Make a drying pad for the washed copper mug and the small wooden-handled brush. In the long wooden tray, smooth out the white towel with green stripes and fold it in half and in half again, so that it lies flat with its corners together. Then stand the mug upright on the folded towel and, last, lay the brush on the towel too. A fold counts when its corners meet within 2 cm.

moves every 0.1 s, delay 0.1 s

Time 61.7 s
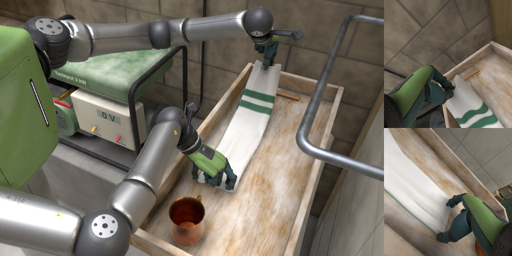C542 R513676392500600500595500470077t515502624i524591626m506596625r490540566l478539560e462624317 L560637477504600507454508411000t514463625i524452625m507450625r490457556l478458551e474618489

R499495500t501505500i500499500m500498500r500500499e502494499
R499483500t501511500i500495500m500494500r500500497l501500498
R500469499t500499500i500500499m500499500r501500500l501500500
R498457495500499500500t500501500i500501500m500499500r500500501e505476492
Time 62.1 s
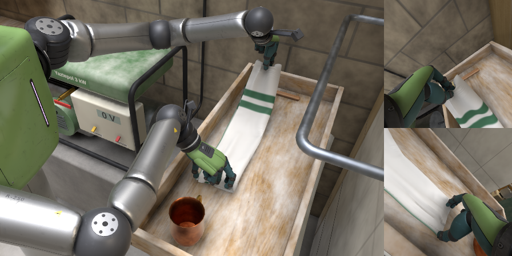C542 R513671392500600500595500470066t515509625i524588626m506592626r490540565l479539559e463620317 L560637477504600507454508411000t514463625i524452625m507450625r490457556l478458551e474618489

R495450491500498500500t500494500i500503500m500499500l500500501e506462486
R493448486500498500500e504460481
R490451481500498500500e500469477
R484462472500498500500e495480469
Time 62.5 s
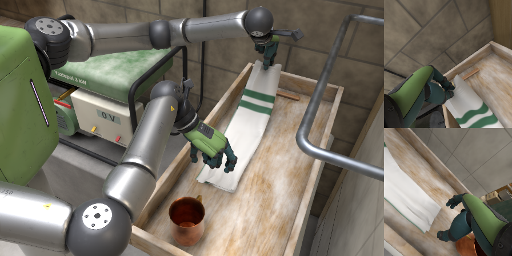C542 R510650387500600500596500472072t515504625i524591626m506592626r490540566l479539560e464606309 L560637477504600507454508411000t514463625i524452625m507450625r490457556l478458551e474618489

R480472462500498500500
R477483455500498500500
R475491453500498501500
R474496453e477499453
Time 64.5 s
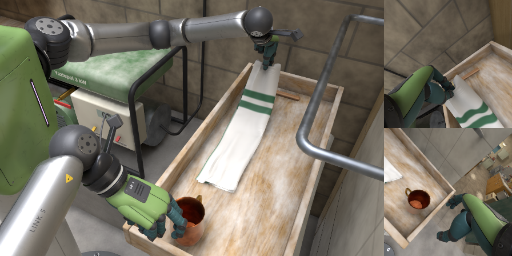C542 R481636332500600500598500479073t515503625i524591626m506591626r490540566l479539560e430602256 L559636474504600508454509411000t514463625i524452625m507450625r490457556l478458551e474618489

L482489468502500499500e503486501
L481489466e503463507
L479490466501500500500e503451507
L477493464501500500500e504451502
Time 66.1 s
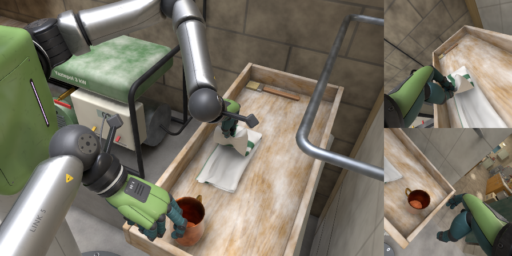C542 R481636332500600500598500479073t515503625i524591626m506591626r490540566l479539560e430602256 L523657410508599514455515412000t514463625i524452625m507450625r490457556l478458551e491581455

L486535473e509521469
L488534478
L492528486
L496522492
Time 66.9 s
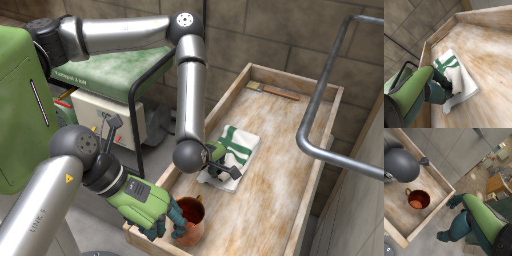C542 R481636332500600500598500479073t515503625i524591626m506591626r490540566l479539560e430602256 L516676398507599513455515412000t514463625i524452625m507450625r490457556l478458551e495592443

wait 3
Lt503484494i498507497m499506496r500500501l500501501
Lt502495497i500497500m499497499r500503503l500500503
Lt501505499i500487501m500487500r501503506l501502507
Lt501509500i500484501m500485501r500501505l501502507
Lt501511501i500483500m500487501r500500504
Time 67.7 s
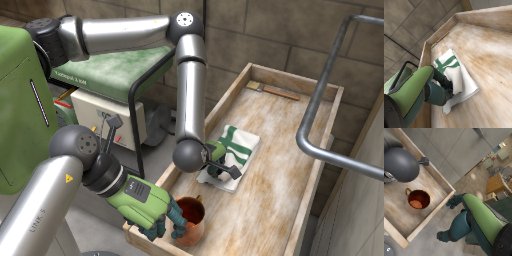C542 R481636332500600500598500479073t515503625i524591626m506591626r490540566l479539560e430602256 L516676398507599513455515412010t515466624i524443626m506439625r490460561l479460557e495592443

Lt500506500i500491499m500495500r500500502l500501503
Lt500502500r500500502
Lr500500502
Lr500500502
Lr500500502
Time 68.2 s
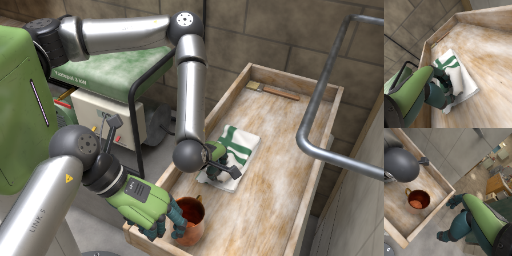C542 R481636332500600500598500479073t515503625i524591626m506591626r490540566l479539560e430602256 L516676398507599513455515412023t515472624i524434625m506434625r490460565l478461560e495592443

L501501501497500502500t500498500
L502502503492500504500t501494499i500501500m500502499r500500499l501500499
L501502501490500505500t501491498i500503499m500504499r500500497l501500497
L498502496490500505500
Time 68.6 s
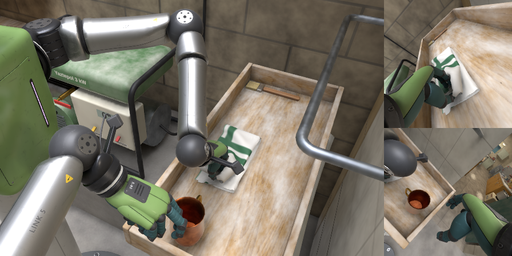C542 R481636332500600500598500479073t515503625i524591626m506591626r490540566l479539560e430602256 L517677398502600504454505411017t516467623i524435625m506436624r490460564l479461559e494592449

L494501489492500505500t500497499i500502500r500500497l501500497
L492500485494500503500t500501500r500500497l500500497e500499496
L491499482496500502500t499503501i500499501m500499501
L490499482r500499499l500499499
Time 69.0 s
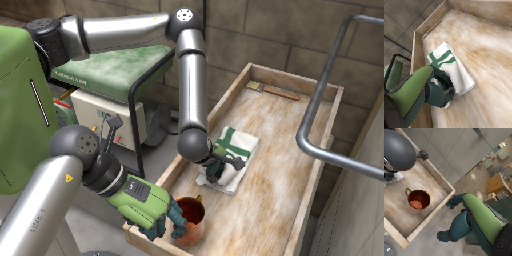C542 R481636332500600500598500479073t515503625i524591626m506591626r490540566l479539560e430602256 L513677392497600494454494411013t516465623i524437625m506438624r490460561l479461555e494593448

L491500483498500501500t500503501
L492500484497500501500t500506501i500498500m500497500r500500504l500500503
L493500486498500501500t500505501
L493501488i500499500m500498500r500500504l500500503
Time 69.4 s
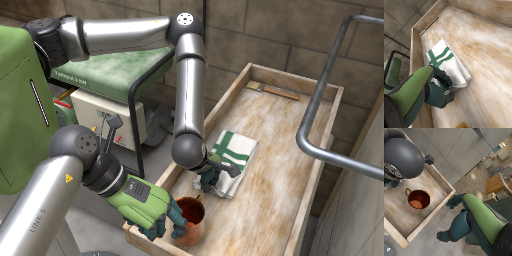C542 R481636332500600500598500479073t515503625i524591626m506591626r490540566l479539560e430602256 L510677385496600491455491411021t515471624i524435625m506435625r490460563l479461557e495594444

L495496492r500500502l500500502
L498488497r500500502
L502474502e498483506
L504460507l500500501e497474513
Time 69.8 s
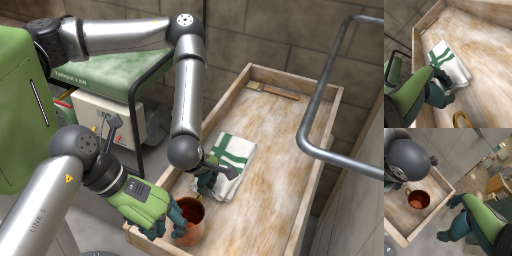C542 R481636332500600500598500479073t515503625i524591626m506591626r490540566l479539560e430602256 L509671383496600491454490412022t515472624i524435625m506434625r490460566l479461559e495591443

L511460519501502500500
L519472532501503499500
L525483542501503499500
L526489544502504499500e489491538
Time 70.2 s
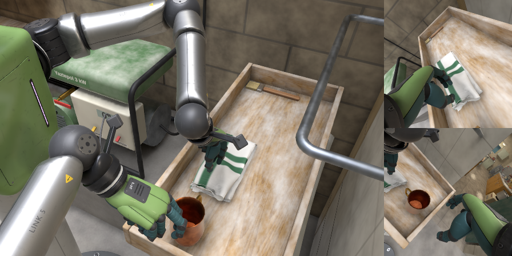C542 R481636332500600500598500479073t515503625i524591626m506591626r490540566l479539560e430602256 L516658395496600492451492413022t515472624i524435625m506434625r490460566l478461560e492583457

L526491544502504499500e488492536
L527492544502503499500e487495535
L527492545502503498500e486497533
L526492545502504498500e485498532
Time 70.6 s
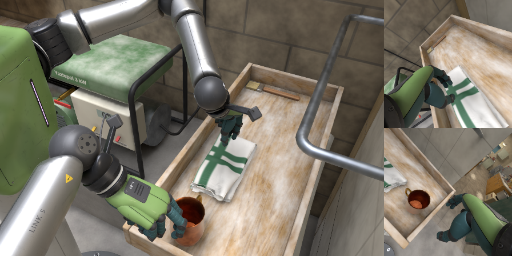C542 R481636332500600500598500479073t515503625i524591626m506591626r490540566l479539560e430602256 L528654415497600495447495416022t515472624i524435625m506434625r490460566l478461560e486581472

L526492545502504498500e484499530
L527492545502503498500e484500527
L525492542502503499500e486500523
L523493539502503499500e487501520
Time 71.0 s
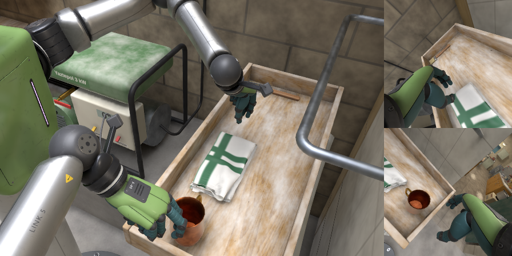C542 R481636332500600500598500479073t515503625i524591626m506591626r490540566l479539560e430602256 L539651434499600498442498419022t515472624i524435625m506434625r490460566l478461560e479581484

L519494532502503498500e489501515
L514496524
L508497514501501499500
L503499505
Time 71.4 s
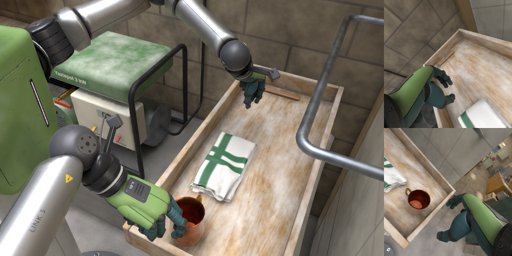C542 R481636332500600500598500479073t515503625i524591626m506591626r490540566l479539560e430602256 L545649445500600500440500420022t515472624i524435625m506434625r490460566l478461560e475581489

hold
hold
R501500502 Lt500501500i500499500m500499500
R506500511499501500500t500505500i500495500m500494500 L497503496499499501500t500507500i500493500m500494500
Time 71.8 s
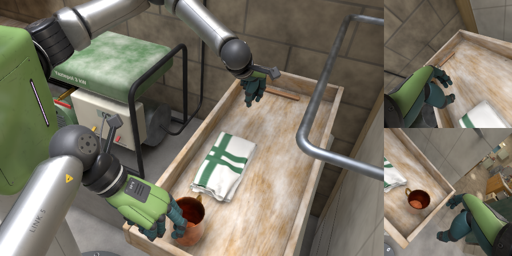C542 R481636333500600500598500479073t515503625i524591626m506591626r490540566l479539560e431602257 L545649445500600500439501420023t515472624i524434625m506434625r490460566l478461560e475581489

R512501522499503500500t500511500i500489500m500488500 L494506492498498501500t500512500i500488500m500488500
R519501536498504500500i500489500m500488500 L491509489498497501500t500516500i500484500m500484500
R523502545498505501500t500510500i500489500m500489500e544486545 L488511487498497502500t500518500i500483500m500483500
R524502548498505501500t500503500i500495500m500494500e541475549 L487512485497497502500t500515500i500486500m500485500
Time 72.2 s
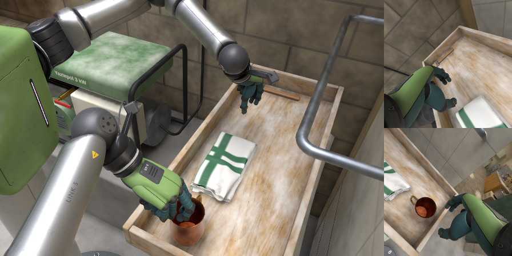C542 R488637347499600498596500474049t515514625i524579626m506578626r490540566l479539560e446600271 L541653441499600498442497418056t515488625i524417625m507418625r490460566l478461560e477582487

R524501548497505500500t500502500i500496500m500496500e536470552 L487512484497496502500i500491500m500491500
R525501548497505500500t500503500e531476555 L486512484497496502500
R525501548498505500500t500501500e525477556 L487511485497496502500
R524503548498505500500t500507499i500496499m500496499r500500499l500500499e521484557 L487512485497496502500
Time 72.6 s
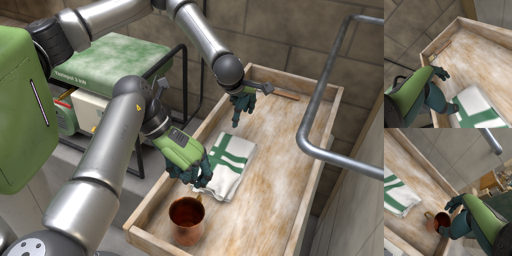C542 R499638367498600494594500466042t515517625i524575626m506574626r490540566l479539560e460589294 L535658434496600493448492415074t515498624i524409625m507409625r490460566l478461560e479584485

R524507547497505500500t500502500i500499500m500499500r500500499l501500500e517495558 L487513486497496502500
R522519542497505500500m500501500r500500501l501500500e514510554 L488513486497497502500
R518531535496505500500r500500501l500500501e510523548 L488514486498497502500
R512542524496504500500 L489516486498497501500
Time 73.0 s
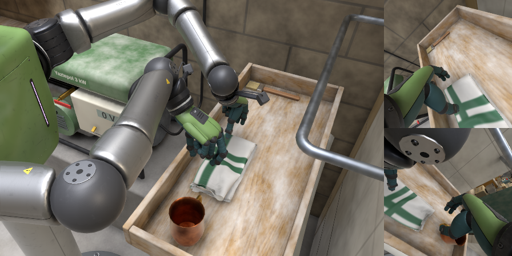C542 R508645386496599489591499459040t515519625i524574626m506574626r490540566l479539560e466592318 L530664427494599489452488413074t515498624i524409625m507409625r490460566l478461560e481586482

R507550515496503501500e502536527 L490518488498498501500
R504549508497502501500e499544518 L493518492499499501500
R502543505497502501500e497544514 L497517495
R501534503e496533511 L498515497
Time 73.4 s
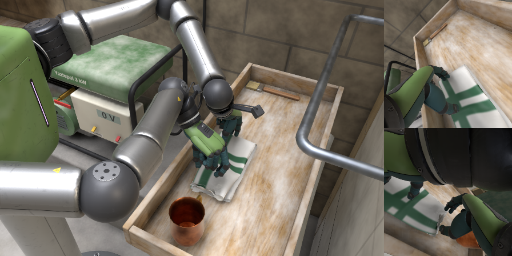C542 R510665390493598483589498455040t515519625i524574626m506575626r490540566l478539560e466609328 L527671423493599487454486412074t515498624i524409625m507409625r490460566l478461560e484589479

R501525502498501500500e496523508 L499510499
R500513501e497513505 L499505499
R500504501
L500500500
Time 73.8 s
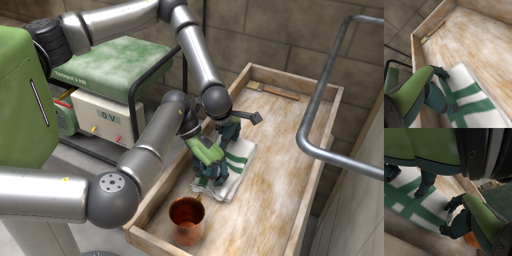C542 R511672391493598482589498454040t515519625i524574626m506575626r490540566l478539560e465615330 L526674423493599487454486412074t515498624i524409625m507409625r490460566l478461560e484591478

hold
R500500500
R499503500 L500502500
R499506499 L500504500
R500507499 L500504500
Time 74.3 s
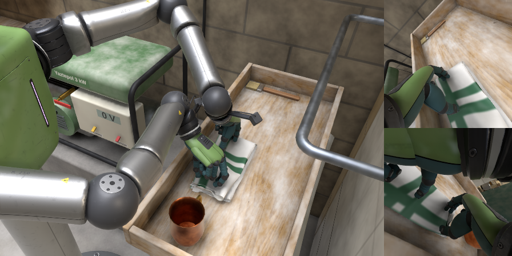C542 R510673391493598482589498454040t515519625i524574626m506575626r490540566l478539560e464616330 L526675423493599487454486412074t515498624i524409625m507409625r490460566l478461560e484591478

R500506499 L500504499
R499505500 L500503499
R499503500 L500503500
R500502500
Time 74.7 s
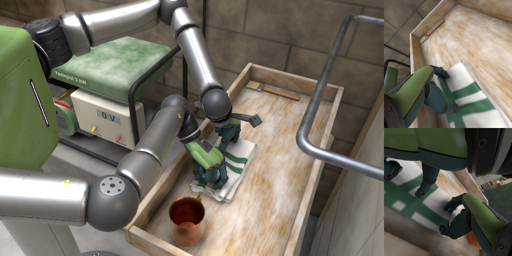C542 R510675391493598482589498454040t515519625i524574626m506575626r490540566l478539560e464617330 L526676423494599488454486412074t515498624i524408625m506409625r490460566l478461560e484592478

hold
Rt499500500
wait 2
R500501500 Lm500499501
R500502499
R499501496500500501500t500499500
R498501494t500499499
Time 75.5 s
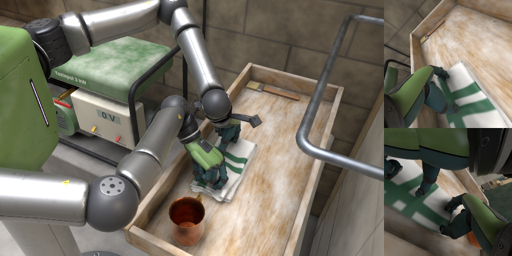C542 R510676390492598482589498454039t515520625i524574626m506575626r490540566l478539560e464617329 L526676423494599488454486412074t515498624i524409625m506409625r490460566l478461560e485592478

R497501492
R496500492
R496500491
R496500491
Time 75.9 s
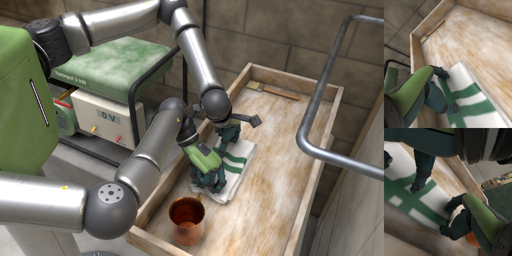C542 R508676387492598482589498454040t515519624i524574626m506575626r490540566l478539560e464618325 L526676423494599488454486412074t515498624i524409625m506409625r490460566l478461560e485592478

R496499492i500501500
R496500492t499500501 Li501500500
R496501493t500500501
R496501493 Lm500498500
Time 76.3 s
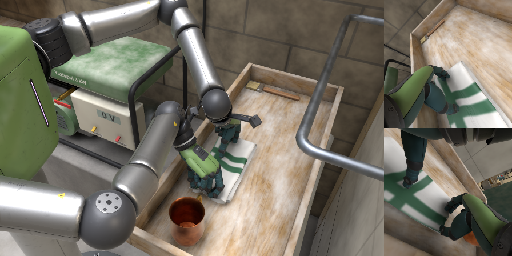C542 R507676384492598482589498454041t515519624i524575626m506575626r490540566l478539560e464618322 L526676423494599488454486412074t515498624i524409625m506409625r490460566l478461560e485592478

R497501494
R498499495
R499496497i499500500
R501489501
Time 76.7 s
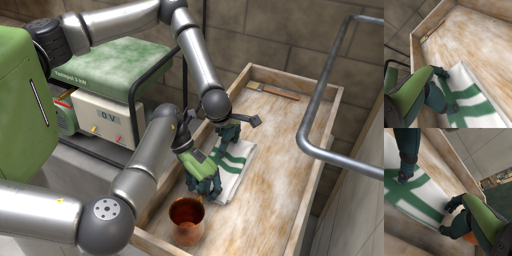C542 R506675381492598482589498454041t515519625i524575626m506575626r490540566l478539560e464618319 L526676423494599488454486412074t515498624i524409625m506409625r490460566l478461560e485592477

R504478505
R505476507 Li499500500
R503487504
hold
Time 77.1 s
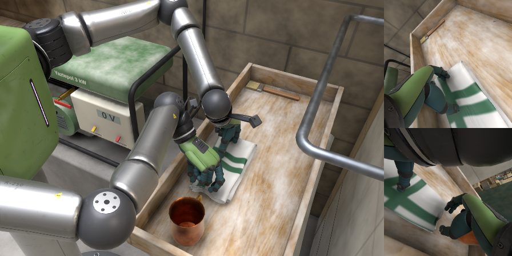C542 R507667383492598482589498454041t515519625i523575626m506575626r490540566l478539560e465614321 L526676423494599488454486412074t515498624i524409625m506409625r490460566l478461560e485592477

Ri501500500
Lm500499501
R501496500501500500500t500506500i500495500m500495500 L499497500t500505500i500494500m500493501
R501488499502500500500i500494500 L500485501500500500500t500511500i500487500m500486501
R502479499503500499500i500494500m500495500 L505473508501500499500t500514499i500486499m500481499
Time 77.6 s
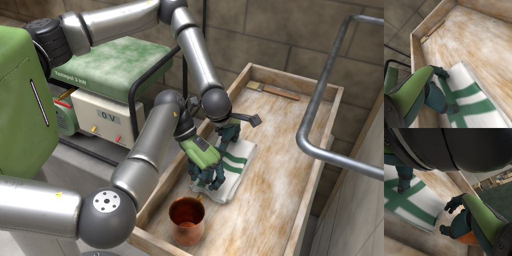C542 R507665383492598483589499454033t515523625i524571626m506571626r490540566l478539560e465613320 L526673423494599488454486412086t515503625i523402626m506402626r490460566l478461560e484591478

R502470498504500498500t500504499i500498499m500498499r500500499l500500499e503476492 L513468521502500499500i500493499m500491499
R502465496504500498500t500501500i500499500m500498500e503467488 L520473532503499499500i500498499m500498499
R502464492505500498500t500503499i500498499m500498499e501465485 L526484541503499498500
R501468486505500498500t500507498i499495499m500496499r500500498l501500498e498464479 L528493545502500498500
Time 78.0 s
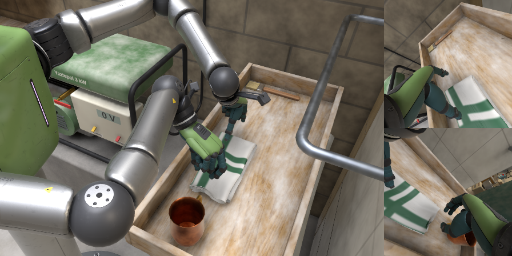C542 R508651382495599489589499454027t515526624i524568625m506568625r490540566l478539559e466602315 L534662435496600491455491411096t515512623i523398625m506393625r490460566l478461560e479587485

R500472478504500498500t499500500i500500501m501500500r500500501l501500500e494463472 L530497548503500499500m500501500
R498479471504500499500t500498501i500502501m500501501r500500501e491475467 L530497547503500499500
R497488465503500499500e489490463 L530497546503500498500
R497494464503500499500l500500501e487498462 L530497546502500498500
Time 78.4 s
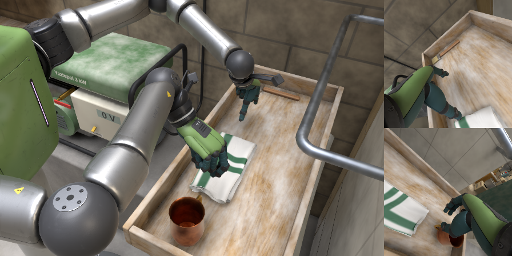C542 R508642370498600495589499455026t515526624i524568626m506568625r490540566l479539559e462591301 L547661456497600495454494411096t515512623i523398626m506394625r490460566l478461560e475587491

R496496463502500499500e486500463 L530498547502500498500
R496498463502500499500e484501464 L529499547503500498500
R496501464502500499500e482502465 L529501546503500498500
R497507468502500500500 L527507541502500498500
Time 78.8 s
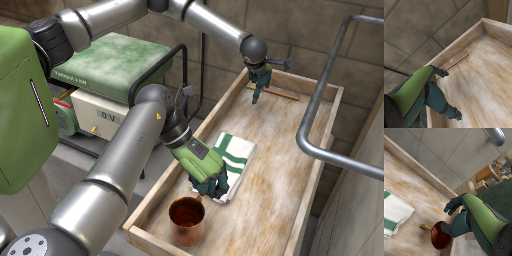C542 R506641354500600499589499455027t515526625i524568626m506568625r490540566l479539560e455591285 L560661477499600498454498411096t515512623i523398626m506394625r490460566l478461560e474589492

R498515476 L523516537502500499500
R498519486501500500500 L517521527
R499518494 L511522518e506508493
R500513499 L506516509
